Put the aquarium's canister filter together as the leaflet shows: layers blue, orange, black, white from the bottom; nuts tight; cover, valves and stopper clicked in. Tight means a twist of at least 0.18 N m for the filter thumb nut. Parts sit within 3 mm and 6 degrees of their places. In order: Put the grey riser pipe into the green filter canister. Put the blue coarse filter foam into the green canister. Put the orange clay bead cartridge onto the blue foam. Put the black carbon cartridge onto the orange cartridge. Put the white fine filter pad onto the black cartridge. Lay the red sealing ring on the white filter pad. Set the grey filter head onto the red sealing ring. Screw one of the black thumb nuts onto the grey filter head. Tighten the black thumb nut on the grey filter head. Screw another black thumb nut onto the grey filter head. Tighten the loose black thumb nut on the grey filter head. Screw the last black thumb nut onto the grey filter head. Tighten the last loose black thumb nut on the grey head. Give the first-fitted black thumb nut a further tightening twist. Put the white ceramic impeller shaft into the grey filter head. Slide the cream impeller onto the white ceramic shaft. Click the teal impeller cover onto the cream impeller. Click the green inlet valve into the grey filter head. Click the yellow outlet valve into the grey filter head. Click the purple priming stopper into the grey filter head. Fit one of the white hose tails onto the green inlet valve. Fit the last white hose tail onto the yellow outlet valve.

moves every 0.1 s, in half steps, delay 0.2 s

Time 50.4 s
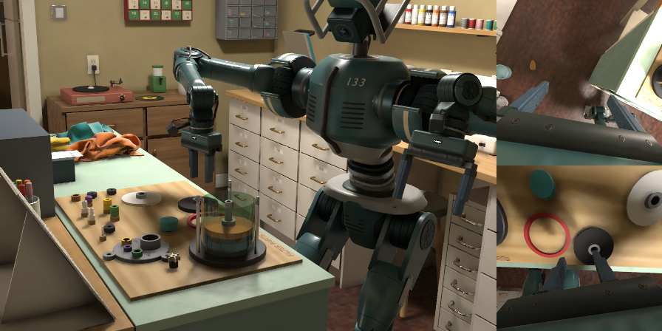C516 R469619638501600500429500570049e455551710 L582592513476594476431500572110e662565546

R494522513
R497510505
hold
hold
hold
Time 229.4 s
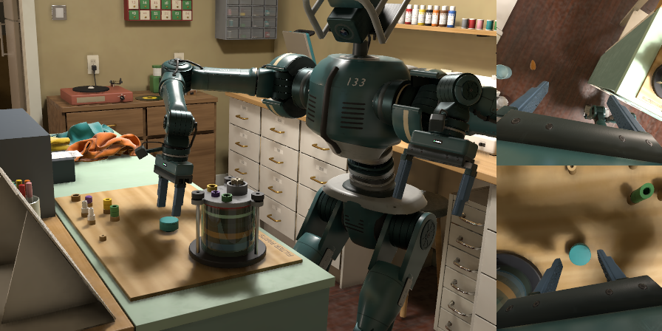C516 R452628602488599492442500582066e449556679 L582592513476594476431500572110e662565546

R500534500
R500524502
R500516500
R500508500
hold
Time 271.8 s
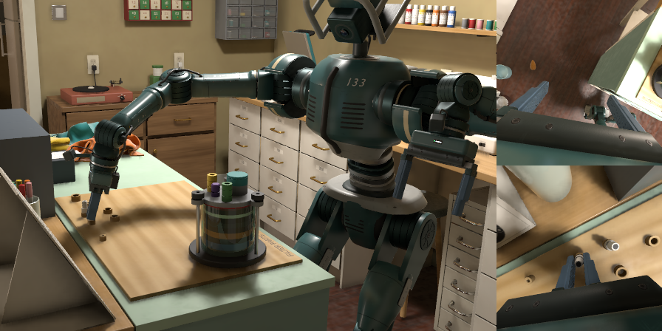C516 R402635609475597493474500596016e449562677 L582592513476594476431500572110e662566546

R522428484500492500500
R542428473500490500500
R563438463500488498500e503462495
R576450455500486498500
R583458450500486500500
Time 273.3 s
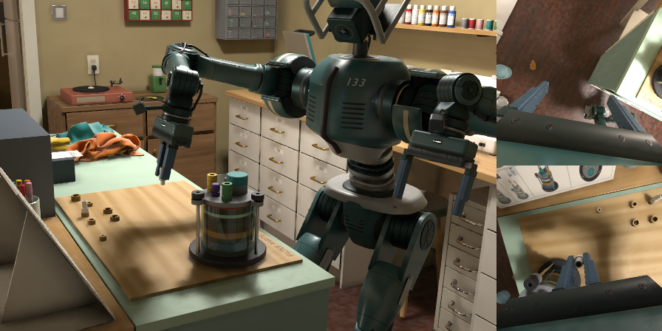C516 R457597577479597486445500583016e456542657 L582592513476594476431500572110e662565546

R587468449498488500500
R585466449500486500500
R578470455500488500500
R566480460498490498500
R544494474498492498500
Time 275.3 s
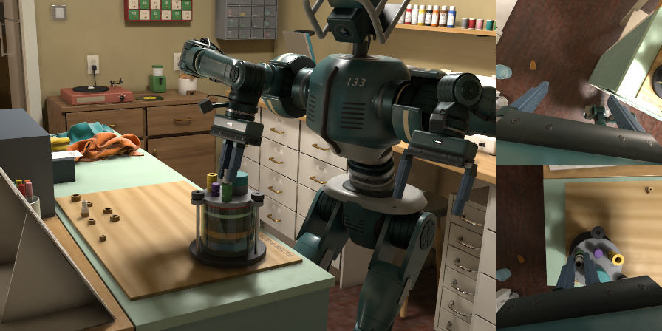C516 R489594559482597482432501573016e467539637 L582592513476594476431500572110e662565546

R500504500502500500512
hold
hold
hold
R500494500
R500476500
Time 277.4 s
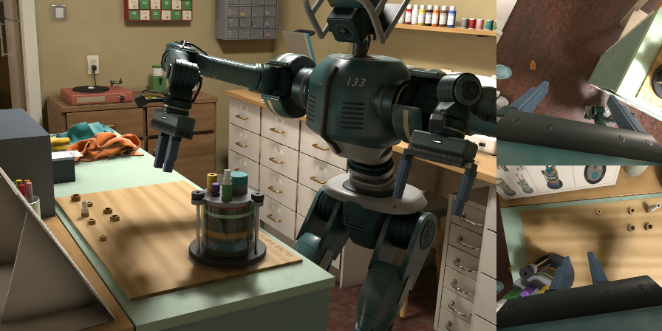C516 R449596585480597484439500579031e452544668 L582592513476594476431500572110e662565546

R413538559502506502500e496514547
R416536557500506502500
R415540559500506500500
R414538557500506500503
R415538559502506502500
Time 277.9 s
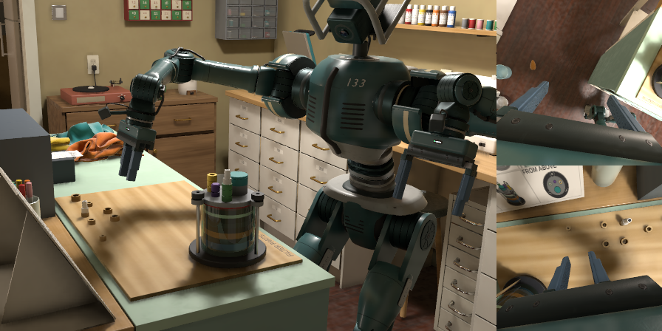C516 R425607601479597486443500582034e450550683 L582592513476594476431500572110e662566546

R418536556500506502500
R422536554
R433534546500504500500
R451530535
R473524519500502502500
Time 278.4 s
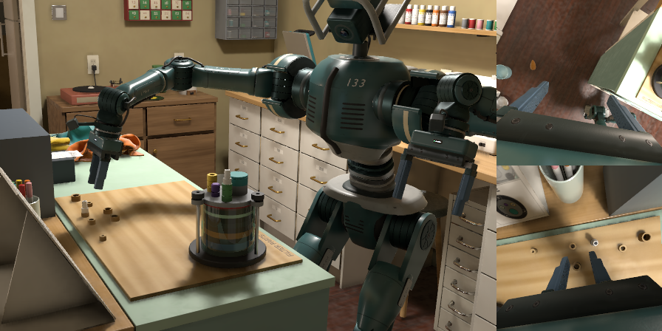C516 R402617617478597486447500585037e450556690 L582592513476594476431500572110e662566546

R489512508500502502500
hold
hold
hold
hold
hold
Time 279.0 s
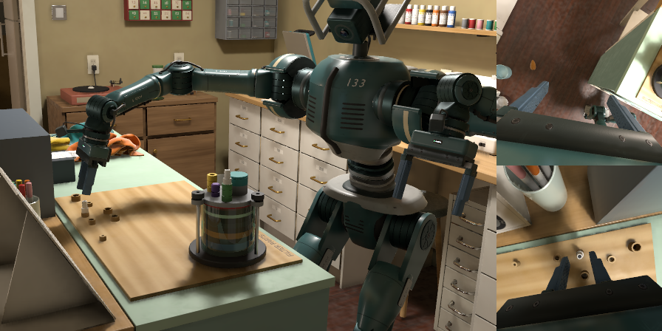C516 R395623622477596487449499586037e449559690 L582592513476594476431500572110e662566546

R500498498
hold
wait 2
R500524500500500498497
R500546500
R500552500
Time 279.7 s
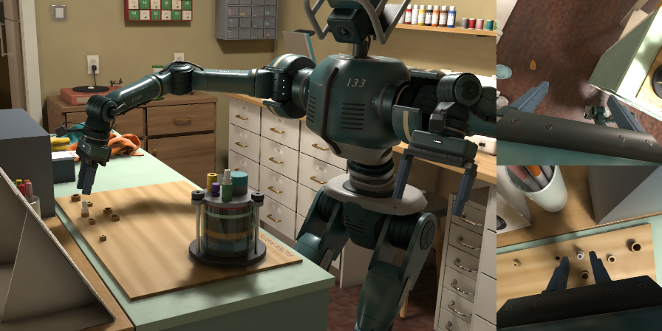C516 R395623622477596487449499586037e449559690 L582592513476594476431500572110e662566546

R502546500e498510490
R502532500
R500520500
R500510500
hold
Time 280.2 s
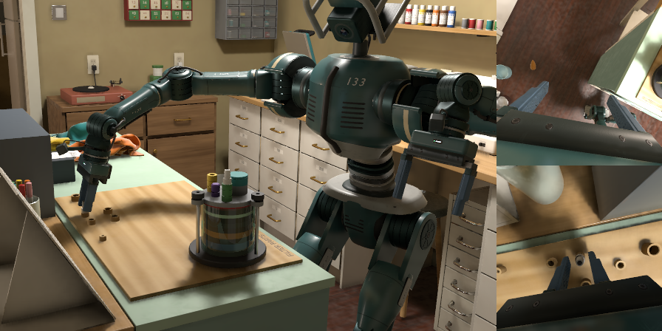C516 R395634622478597487449500586034e449562688 L582592513476594476431500572110e662565546

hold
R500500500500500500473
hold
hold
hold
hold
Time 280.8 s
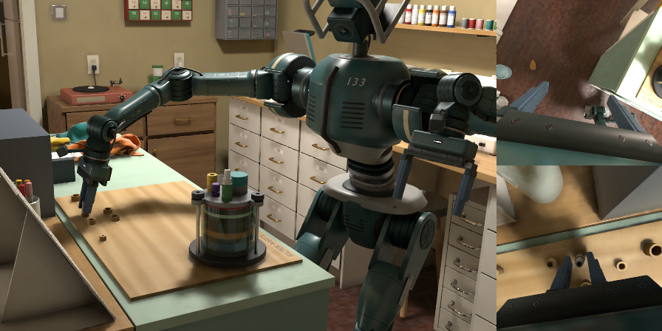C516 R395635622478597487449500586019e449563688 L582592513476594476431500572110e662565546

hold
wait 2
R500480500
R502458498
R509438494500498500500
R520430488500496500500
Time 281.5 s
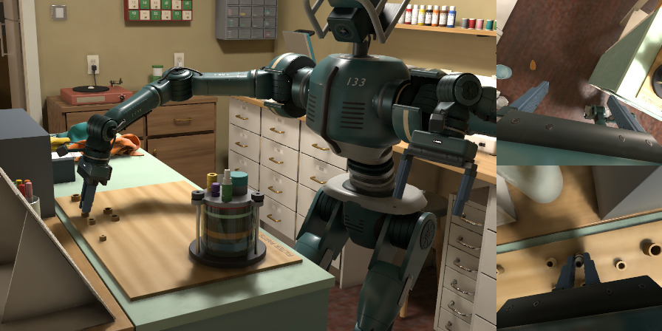C516 R395634622478597487449500586016e449562688 L582592513476594476431500572110e662565546

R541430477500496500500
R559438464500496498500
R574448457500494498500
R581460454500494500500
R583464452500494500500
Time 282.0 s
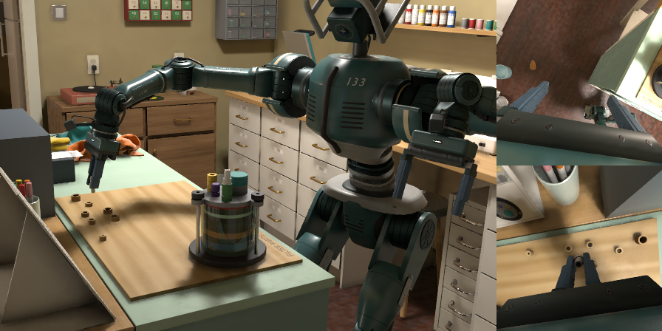C516 R404616617478597486447500584017e450555691 L582592513476594476431500572110e662565546

R585466451500494498500e500478476
R585466451500494498500e501476471
R585468451500494500500e503476467
R585468453500494500500e504476461
R585466451500494500500
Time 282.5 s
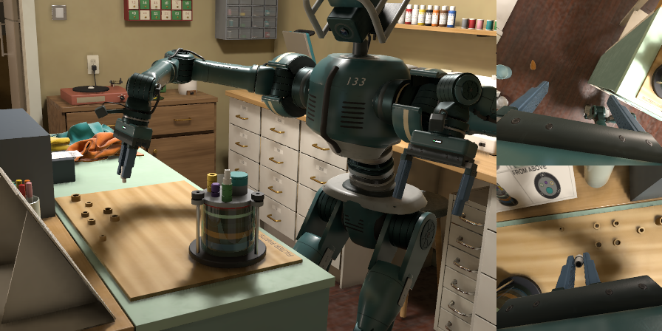C516 R427605604479597485442500581016e450550686 L582592513476594476431500572110e662565546

R585466451500494498500
R585466451500494498500
R583466454500494500500
R585466451500492500500
R585466451498492500500
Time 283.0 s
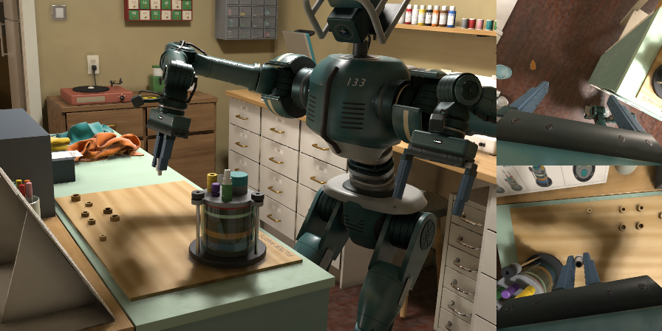C516 R451596591480597484437500578016e451543674 L582592513476594476431500572110e662565546

R583468454498494498500e525470441
R576472459500496498500
R565480463500496500500
R542494475
R524504486
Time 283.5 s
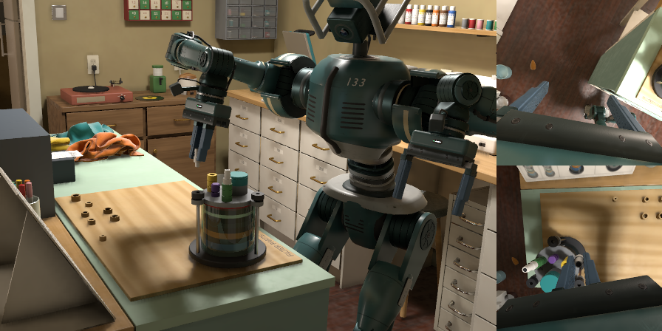C516 R474587578481597483433500574016e457536657 L582592513476594476431500572110e662565546

R509506494500498498500
hold
hold
hold
R500506502
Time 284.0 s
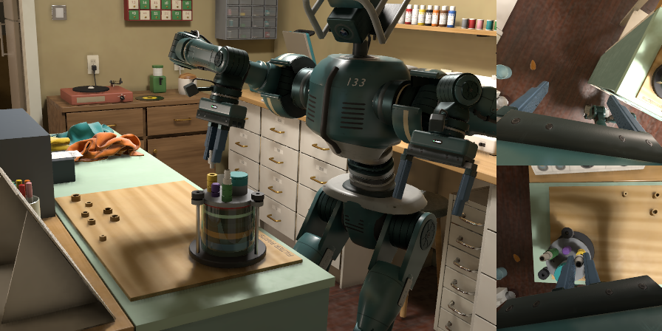C516 R480587574482597482431500573016e459536652 L582592513476594476431500572110e662565546

R501514504
R501516504
R500516502
R500516500
R500516500
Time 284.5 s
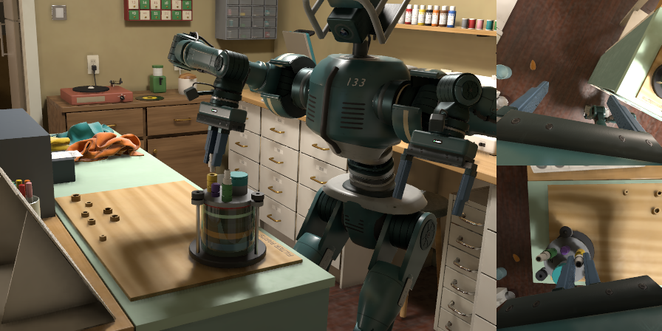C516 R480590575482597482431500573016e459537653 L582592513476594476431500572110e662565546

R500516500
R500516500
hold
hold
hold
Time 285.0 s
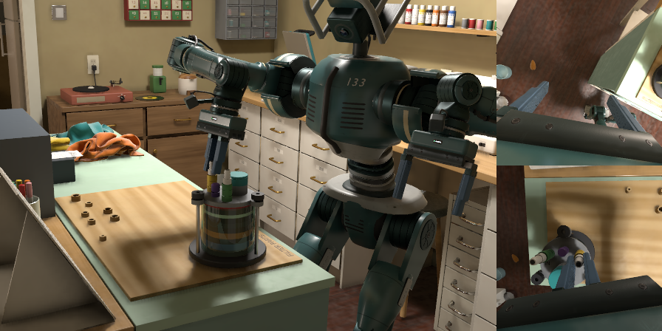C516 R480594575482597482431500573016e458539652 L582592513476594476431500572110e662566546

R500502500500500500512
hold
hold
hold
R500486500
R500466500
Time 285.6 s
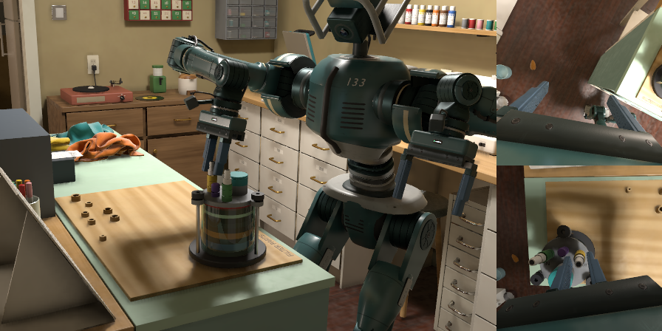C516 R480594575482597482431500573028e458539652 L582592513476594476431500572110e662566546

R498444502
R496428511
R487426529500500500507
R474436553
R464452573500500500514
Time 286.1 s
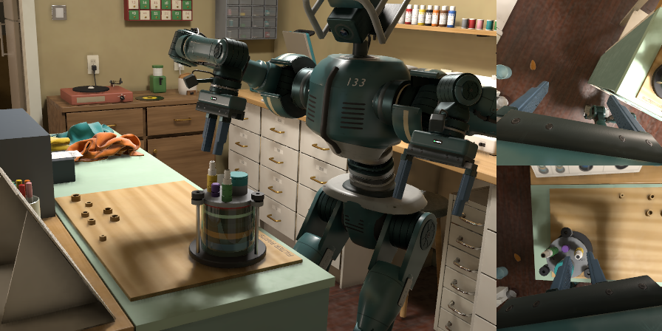C516 R480581577482597482431500573028e459534654 L582592513476594476431500572110e662565546

R458470588e481494592
R457482594500500502522
R455486595
R455488595502500500518
R457490592
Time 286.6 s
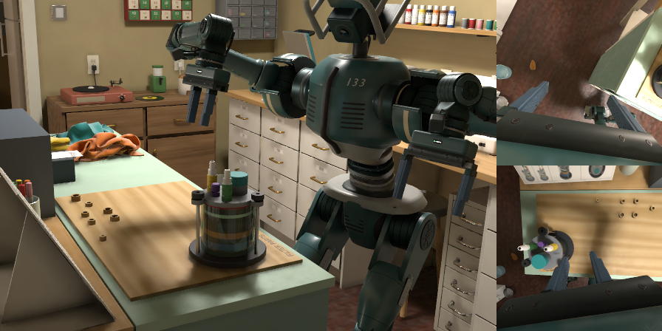C516 R469571599481596481431500572044e455532675 L582592513476594476431500572110e662566546

R463494579502500500503
R473500557
R483502533
R494502513
hold
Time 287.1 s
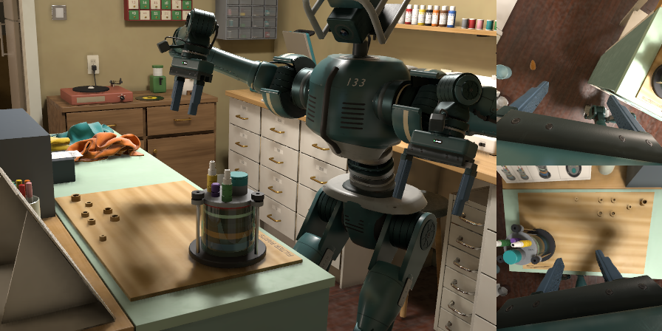C516 R460569619481597482431500572060e454538698 L582592513476594476431500572110e662566546

hold
hold
hold
hold
hold
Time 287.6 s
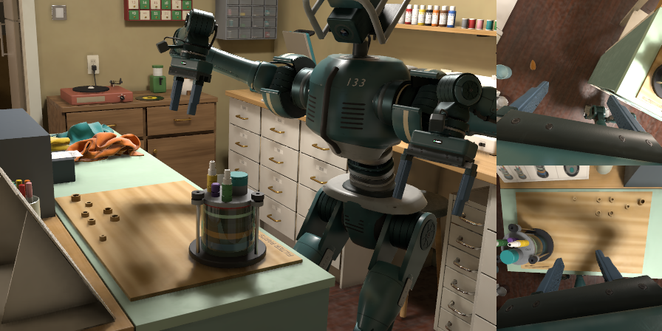C516 R459570620481597482431500572060e454539700 L582592513476594476431500572110e662566546

hold
hold
hold
hold
hold
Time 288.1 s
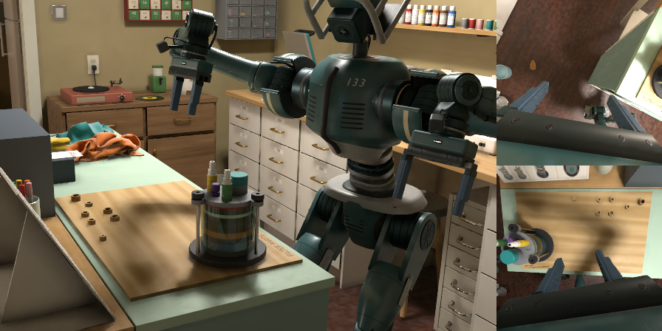C516 R459570620481597482431500572060e454539700 L582592513476594476431500572110e662566546

done
